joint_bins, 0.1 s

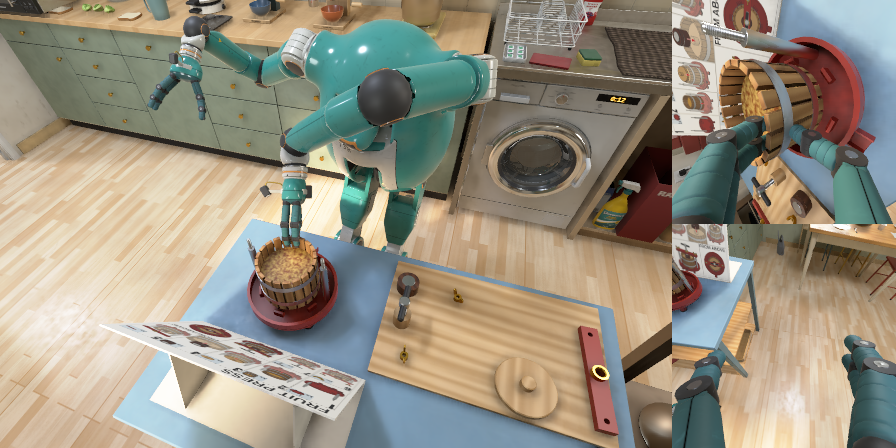R joints -19 49 73 130 -89 87 -110, 287 -516 1064, 75 11 -65, 27 -95 16, 126, tips 0 -75 146, 12 74 147, -12 74 147. L joints 124 14 -108 104 -111 85 -38, 462 -27 922, 66 29 -70, -65 -27 -71, 10, tips 0 15 144, 12 -12 146, -12 -13 147. Torso joints 462. Base. Camera 893 357 1581, -58 -35 -73, -47 88 -5

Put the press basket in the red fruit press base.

128 128 128 128 128 128 128 255 128 128 128 128 128 128 128 128 128 128 128 128 128 128 128 128 0 128 128 128 128 128 128 128 128 128 128 128 128 128
